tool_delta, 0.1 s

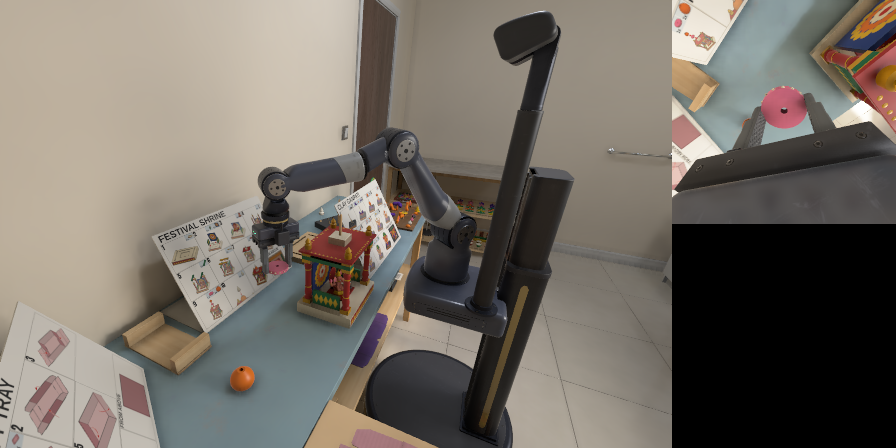R -144 430 726, -1 100 -1, 82 1 58, 54. Base. Camera 632, 1 39 92, 100 -3 0

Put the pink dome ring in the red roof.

R504530458500500500490 B500500500
